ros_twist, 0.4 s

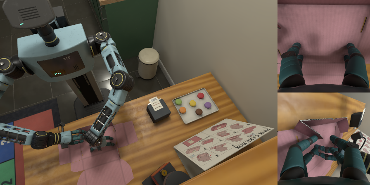R 439 -47 864, 6 72 -70, 6 69 72, 30, tips 18 -23 131, 19 23 131, -19 23 131, -19 -23 131. L 509 36 803, -1 0 -100, 8 100 0, 112, tips 19 66 131, 19 -66 131, -19 -66 131, -19 66 131. Base. Camera 731 173 1795, -43 18 -89, 37 93 2

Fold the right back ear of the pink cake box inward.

right_twist: {linear: {x: 0.111, y: -0.141, z: 0.043}, angular: {x: -0.41, y: 0.01, z: 0.00}}
right_gripper: {position: 0.030}
right_thumb: {thumb_x: 0.000, thumb_y: 0.000, thumb_z: 0.003}
right_index: {index_x: 0.000, index_y: 0.000, index_z: 0.000}
right_middle: {middle_x: 0.000, middle_y: 0.000, middle_z: 0.000}
right_ring: {ring_x: 0.000, ring_y: 0.000, ring_z: 0.000}
left_twist: {linear: {x: 0.000, y: 0.000, z: 0.000}, angular: {x: 0.00, y: 0.00, z: 0.00}}
left_gripper: {position: 0.102}
left_thumb: {thumb_x: 0.002, thumb_y: -0.001, thumb_z: -0.003}
left_index: {index_x: 0.000, index_y: 0.000, index_z: 0.000}
left_middle: {middle_x: 0.000, middle_y: 0.000, middle_z: 0.000}
left_ring: {ring_x: 0.000, ring_y: 0.000, ring_z: 0.000}
cmd_vel: {linear: {x: 0.000, y: 0.000}, angular: {z: 0.000}}
